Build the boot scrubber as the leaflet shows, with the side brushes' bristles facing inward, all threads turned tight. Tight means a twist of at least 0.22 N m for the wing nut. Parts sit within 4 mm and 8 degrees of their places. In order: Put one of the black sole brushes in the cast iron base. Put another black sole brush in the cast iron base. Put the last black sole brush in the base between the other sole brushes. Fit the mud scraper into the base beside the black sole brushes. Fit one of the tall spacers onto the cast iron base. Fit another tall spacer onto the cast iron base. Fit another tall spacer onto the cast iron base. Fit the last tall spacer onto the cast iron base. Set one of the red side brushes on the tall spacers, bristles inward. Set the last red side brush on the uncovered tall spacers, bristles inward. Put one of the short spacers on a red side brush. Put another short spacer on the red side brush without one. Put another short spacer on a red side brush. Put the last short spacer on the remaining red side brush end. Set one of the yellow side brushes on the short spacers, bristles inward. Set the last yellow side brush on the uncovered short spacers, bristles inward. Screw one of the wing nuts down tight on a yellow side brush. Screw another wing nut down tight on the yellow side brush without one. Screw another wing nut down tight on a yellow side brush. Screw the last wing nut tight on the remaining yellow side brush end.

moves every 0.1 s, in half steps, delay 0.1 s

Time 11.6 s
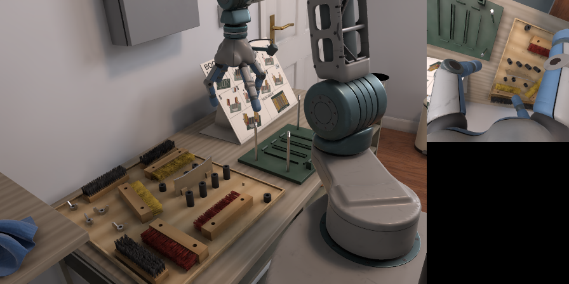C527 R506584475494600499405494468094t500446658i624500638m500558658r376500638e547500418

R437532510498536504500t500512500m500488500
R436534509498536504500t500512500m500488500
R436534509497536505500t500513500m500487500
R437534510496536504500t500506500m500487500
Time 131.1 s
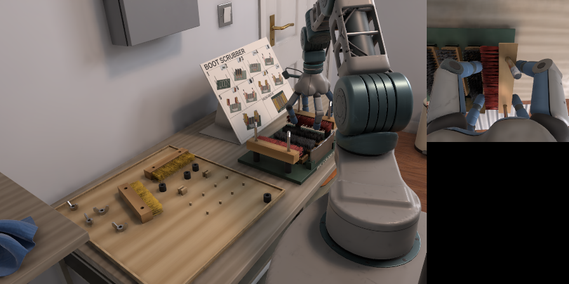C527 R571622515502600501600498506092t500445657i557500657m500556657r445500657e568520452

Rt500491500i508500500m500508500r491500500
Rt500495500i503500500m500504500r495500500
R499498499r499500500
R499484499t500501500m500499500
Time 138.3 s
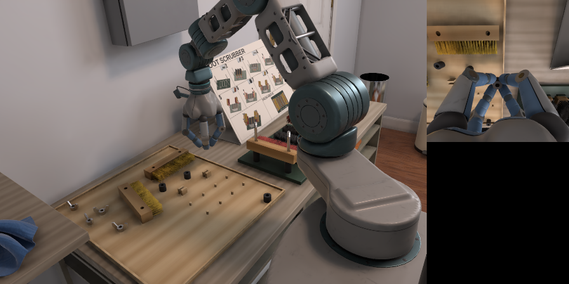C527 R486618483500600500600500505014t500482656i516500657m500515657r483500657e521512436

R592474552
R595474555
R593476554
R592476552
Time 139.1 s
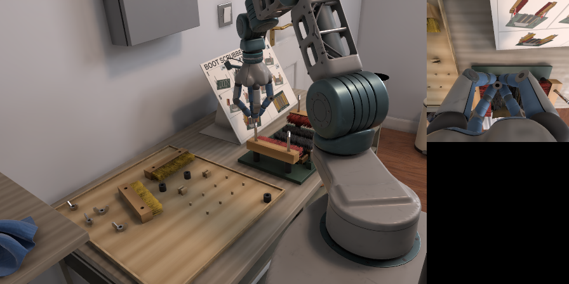C527 R525607506500600500600500505014t500482656i516500657m500515657r483500657e544511443

R593476554e550518526
R593474554e548522527
R593474551e544526528
R591476551e541528531
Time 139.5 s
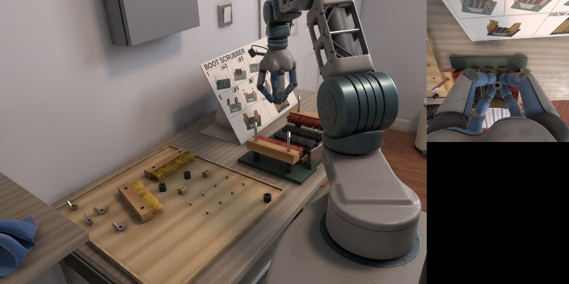C527 R545602517500600500600500505014t500482656i516500657m500515657r483500657e554515448

R584478549e538530531
R571482541
R549494528
R522512513
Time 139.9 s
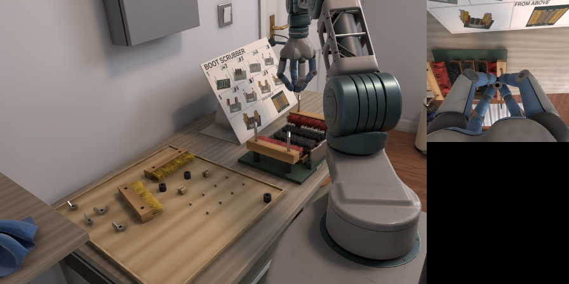C527 R562597526500600499600500505014t500482656i516500657m500515657r483500657e562521454

R504518502
R499510499i483499491r517499491
Ri483499491r517499491
Ri483499491r517499491
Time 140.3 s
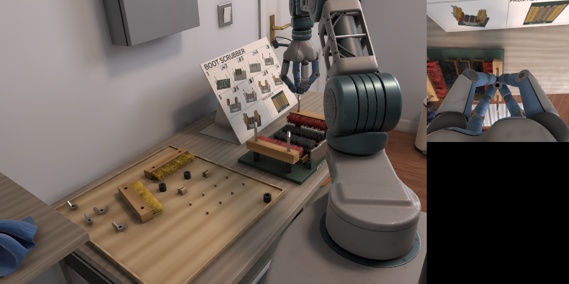C527 R563600527500600500600500505014t500482656i516500657m500515657r483500657e563523456

Ri483499491r517499491
R499502501i483498491r517498491
R499506501501500499500i483498491r517498491
R499512501502500496500i483498491r517498491
R500516500i483498491r517498491
R500514500i483498491m499484491r517498491
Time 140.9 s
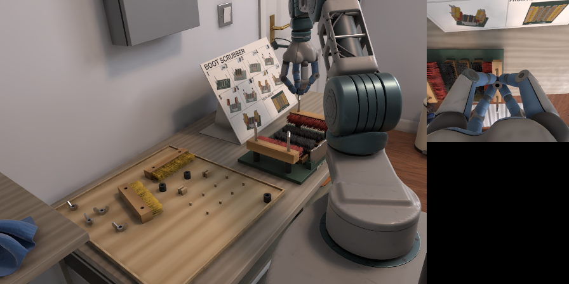C527 R563601527501600500600499505014t500482656i516500657m500515657r483500657e562523456

R500508500i483498491m499484491r517498491
Ri483498491m499484491r517498491
Ri483498491m499484491r517498491
Ri483498491m499484491r517498491
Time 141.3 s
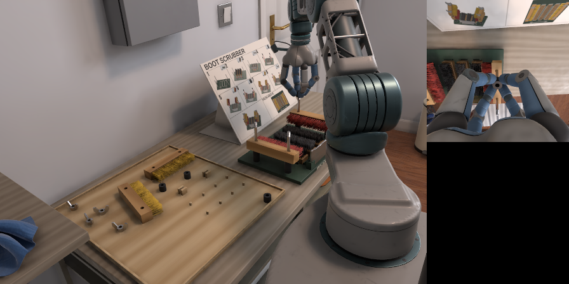C527 R563603527502600500600498505014t500482656i516500657m500515657r483500657e562523456

Ri483498491m499484491r517498491
R500508497i483498491m499484491r517498491
R500520497t500510496i483498491m499484491r517498491
R501532499499500501500i483498491m499484491r517498491
R500544500i483498491m499484491r517498491
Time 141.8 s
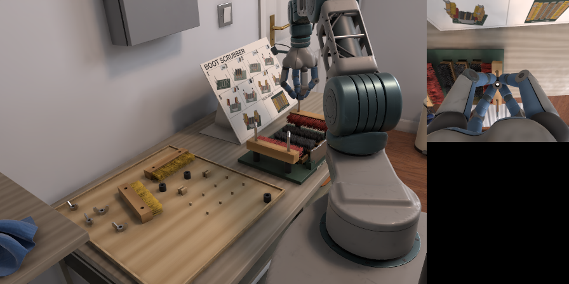C527 R563606527502600500600498505014t500482657i516500657m500515657r483500657e562524456

R500548500t500510495i483498491m499484491r517498491
R499540499i483498491m499484491r517498491
R500528500i483498491m499484491r517498491
R500520500i483498490m499484491r517498490
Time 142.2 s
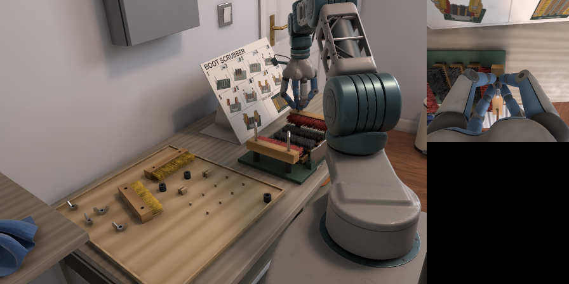C527 R563615527501600500600499505014t500482657i516500657m500515657r483500657e562526459

R501514499i483498490m499484491r517498490
Ri483497491m499484491r517497491
Ri483497491m499484491r517497491
R500500500i483497491m499484491r517497491
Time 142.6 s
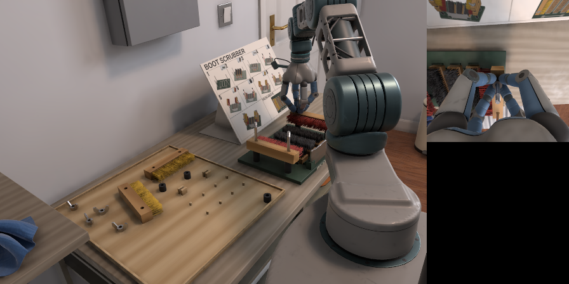C527 R563617527501600500600499505014t500482657i516500657m500515657r483500657e562527459

Ri483497491m499484491r517497491
Rt500508496i487498493m499488493r513498493
Rt500503499i496499498m500496498r505499498
Rt500499500i501500500m500501500r499500500
Rt500497500i503500500m500503500r497500500
hold
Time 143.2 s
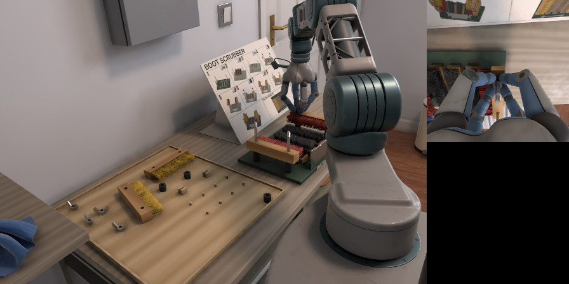C527 R563617527501600500600499505017t500481657i518500657m500517657r482500657e562527459

hold
R500498500
R500482500t500501500
R500460500
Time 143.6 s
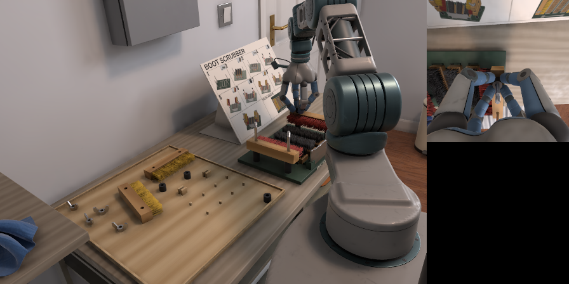C527 R563617527501600500600499505021t500479657i519500657m500519657r480500657e562527459

R500430500t500500501i502500500m500503500r498500500
R495410497
R477404486500498500500t500498500i502500500m500503500
R456416472t500499500e485462465
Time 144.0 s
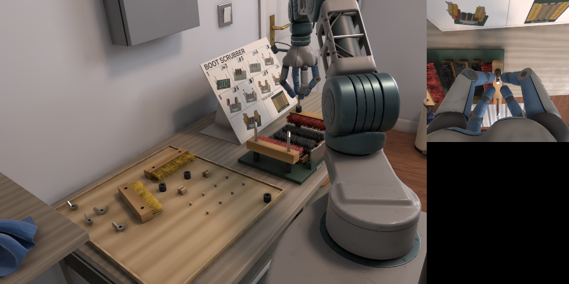C527 R563601527501600500600499505023t500479657i521500657m500521657r479500657e562523456

R430452458500494500500t500499500
R417490446499492501500
R406514442499492501500
R404522441497494500500
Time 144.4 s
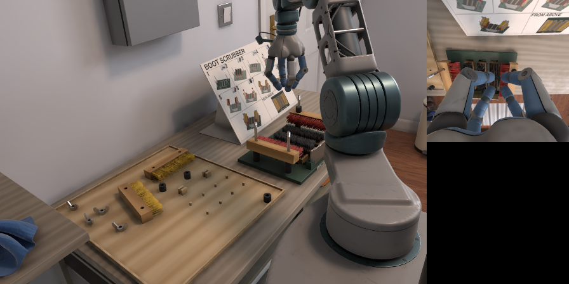C527 R550593519501600501600499509025t500478657i522500657m500522657r478500657e557514448

R407524441497494500500
R407524441500492500500
R407524441500492500500
R407524441499492501500
